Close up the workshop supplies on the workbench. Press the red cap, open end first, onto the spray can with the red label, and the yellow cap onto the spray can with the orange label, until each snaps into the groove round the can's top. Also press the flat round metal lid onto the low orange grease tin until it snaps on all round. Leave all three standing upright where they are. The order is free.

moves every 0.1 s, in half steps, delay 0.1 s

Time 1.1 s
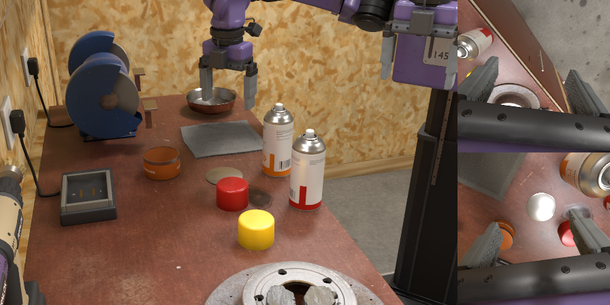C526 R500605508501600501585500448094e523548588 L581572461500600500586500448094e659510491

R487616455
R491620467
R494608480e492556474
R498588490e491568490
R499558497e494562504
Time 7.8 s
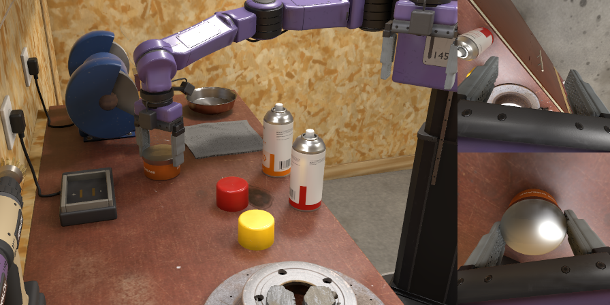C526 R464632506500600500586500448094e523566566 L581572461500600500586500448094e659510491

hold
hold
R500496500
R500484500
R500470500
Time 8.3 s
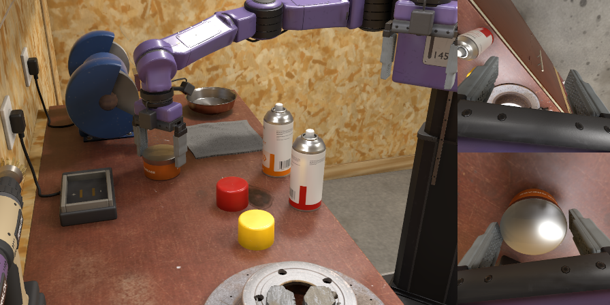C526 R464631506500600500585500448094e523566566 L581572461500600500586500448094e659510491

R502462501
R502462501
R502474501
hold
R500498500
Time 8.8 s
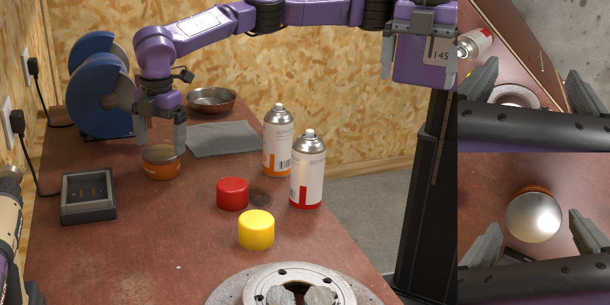C526 R464624506500600500585500448094e522563567 L581572461500600500586500448094e659510491

hold
R500500500500500500460
R500500500500500500460
R500500500500500500460
R500500500500500500473
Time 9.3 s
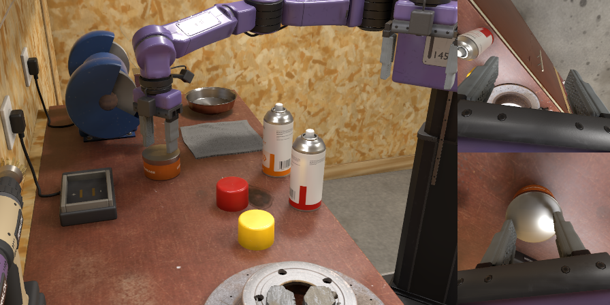C526 R464625506500600500586500448040e522563567 L581572461500600500586500448094e659510491

hold
hold
R500504500
R500512500
R500520500
R500524500
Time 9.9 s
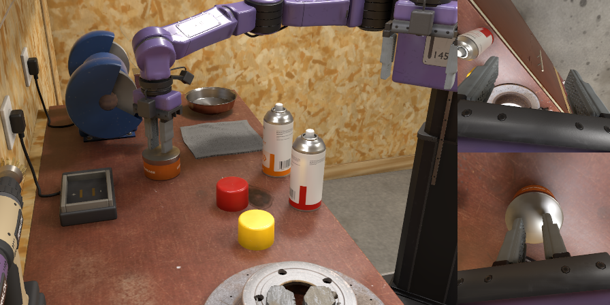C526 R464626506500600500585500448026e522564567 L581572461500600500586500448094e659510491

R500522500
R500524500
R500532500
R500538500
R500542500
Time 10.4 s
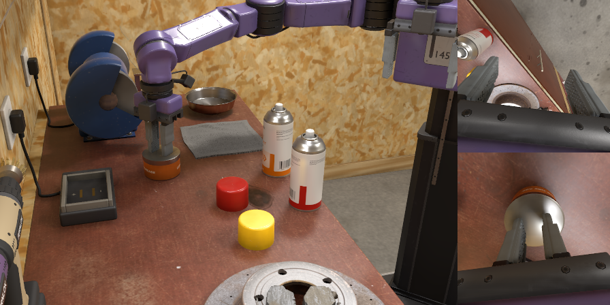C526 R464627507499600499585500448026e523565566 L582572462500600500586500448094e659510491

hold
hold
hold
R500520500
R500500500
R500480500
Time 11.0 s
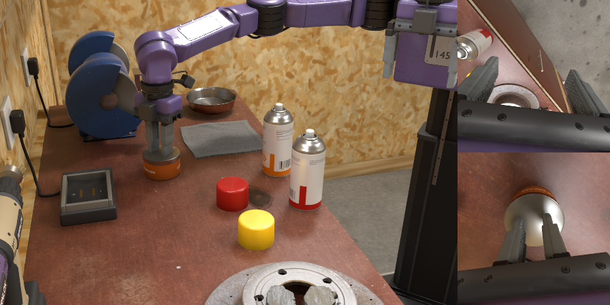C526 R464627507499600499585501448026e523565566 L582572461500600500586500448094e659510491

R500464500
R502462501
hold
hold
hold
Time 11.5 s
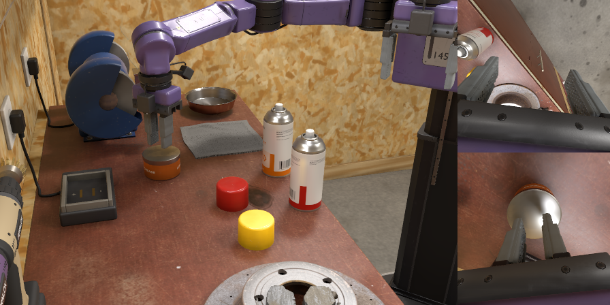C526 R464622507500600500586500448026e522562567 L581572461500600500586500448094e659510491

hold
hold
R517490486
R537480471500500500504
R560472448
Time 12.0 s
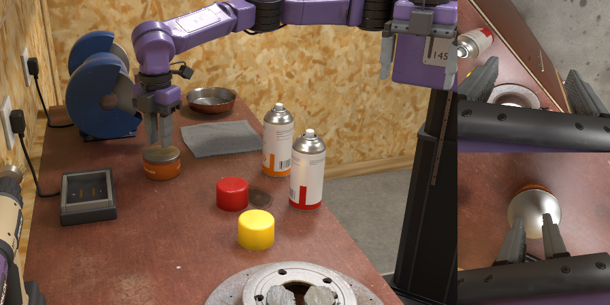C526 R465622505500600500585500448026e522562567 L581572461500600500586500448094e659510491

R575474435500500500521
R585480426
R592490423500498500521e505502478
R593498423
R592508423501500498513
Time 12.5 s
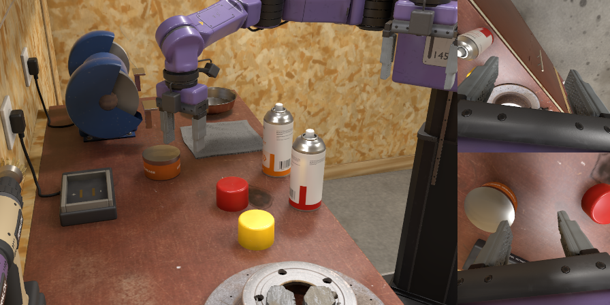C526 R482617491500600500586500448073e523560564 L581572461500600500586500448094e659510491

R589518424
R585526426
R571530440
R553528456
R530520476
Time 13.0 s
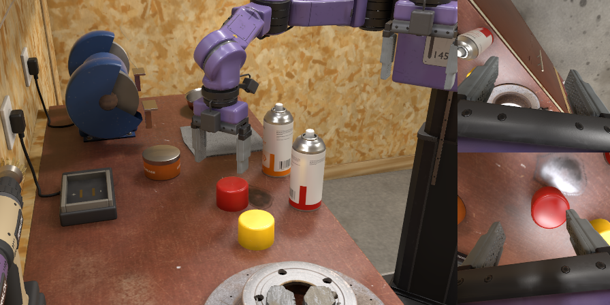C526 R500622475500600501586500448086e526563555 L581572461500600500586500448094e659510491

hold
hold
hold
hold
R500518500
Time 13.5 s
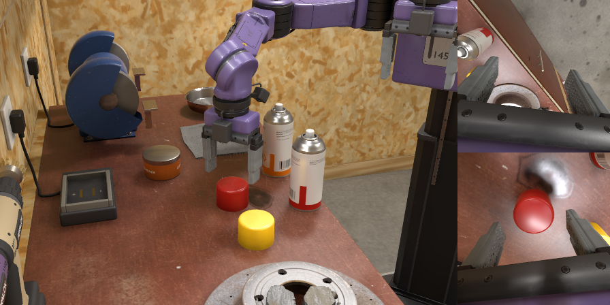C526 R503624473500600500586500448086e527563554 L581572461500600500586500448094e659510491

R500536500
R499554502
R500558500
R500552500
R500542500
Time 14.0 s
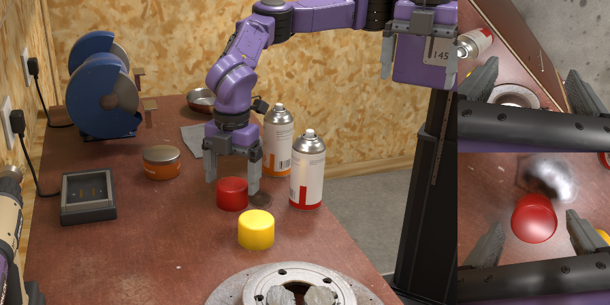C526 R503633474500600500586500448086e527568553 L581572461500600500586500448094e659510491

R500524500
hold
hold
R500498500499500502476
hold
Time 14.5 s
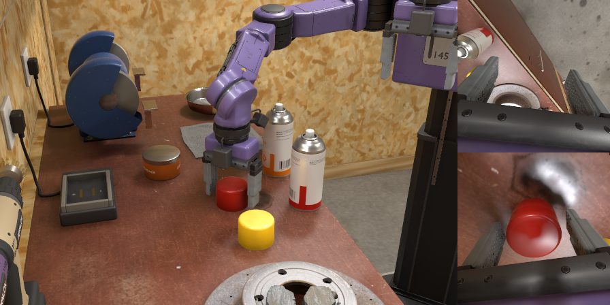C526 R503637474500600500586500448086e527569553 L581572461500600500586500448094e659510491

hold
hold
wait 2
R506474501
R515444500
R526408501
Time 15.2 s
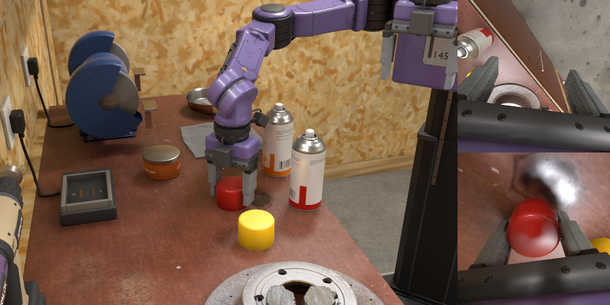C526 R503635473500600500586500448064e527567554 L581572461500600500586500448094e659510491

R535388500
R541376501
R547374499
R555376498
R563380497
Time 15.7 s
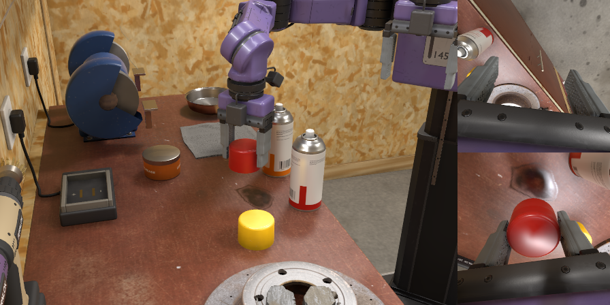C526 R511610473499600500586500448064e526556557 L581572461500600500586500448094e659510491

R575388499
R586400499e509470491
R602430497501498498500e504516482
R606462497e501556472
R587506497501500498500e500578476
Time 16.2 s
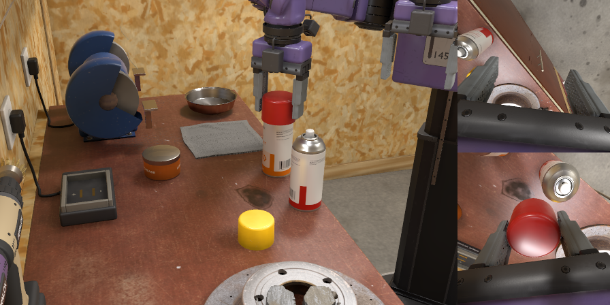C526 R529589473499600500586500449064e527553555 L581572461500600500586500448094e659510491

R555534498e501576478
R527536499e501554492
R511522500
hold
hold
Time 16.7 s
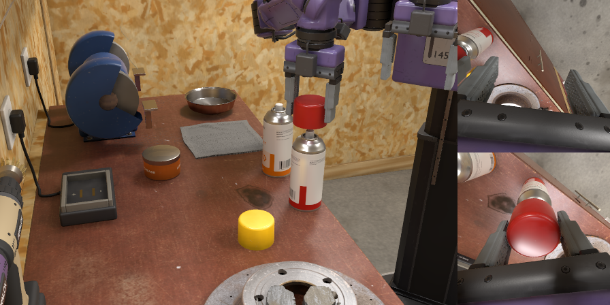C526 R539593473500600500586500448064e527563552 L581572461500600500586500448094e659510491

hold
R500516500
R500532500500500500494e500530500 Le500498500
R500548500e501546503
R500548500500500500490e503546499
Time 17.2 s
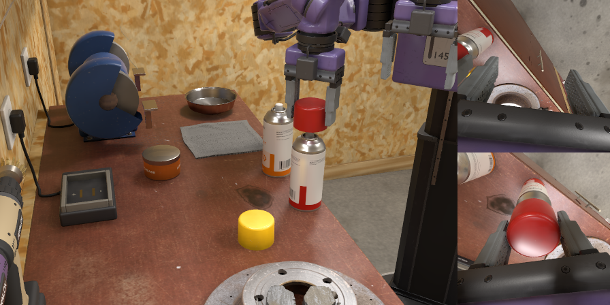C526 R539596473500600500586500448064e527567552 L581572461500600500586500448094e659510491

R502544501
R503534499
R503526499
R500524500
R500524500e503524503
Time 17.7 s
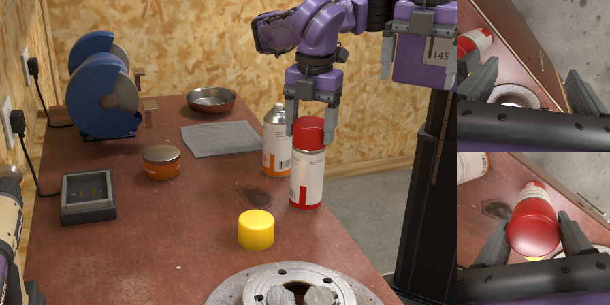C526 R539604473500600500586500448065e528573552 L581572461500600500586500448094e659510491

R500530500e504528500
R500530500
hold
hold
hold
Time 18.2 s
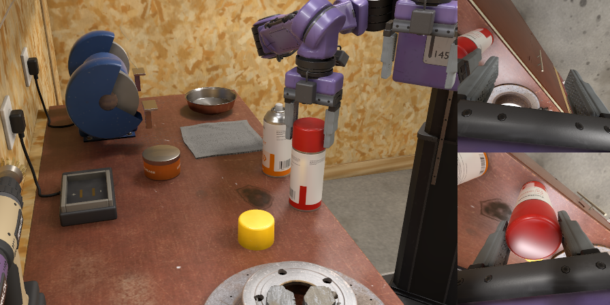C526 R539605473499600499586500448066e528575552 L581572462500600500586500448094e659510491

R500512500
R500502500
R500500500
R500500500501500498520
hold
hold
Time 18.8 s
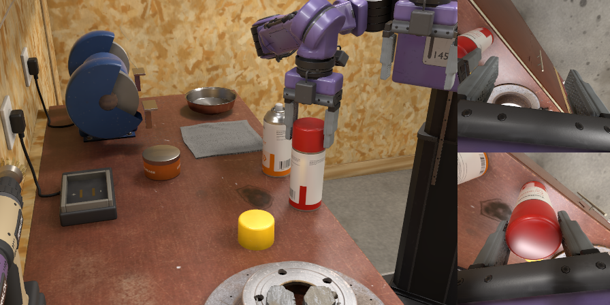C526 R539605473500600499586500448082e528575552 L581572461500600500586500448094e659510491

hold
hold
hold
R499472497
R494444495
R479418479499496502500
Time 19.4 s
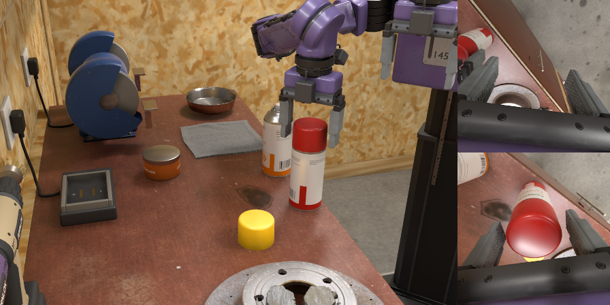C526 R539601472500600499586499448086e528572552 L581572461500600500586500448094e659510491

R460416462497490501500
R437442439494478504500
R421478421489468504500
R414522413488462503500
R415550411488462503500
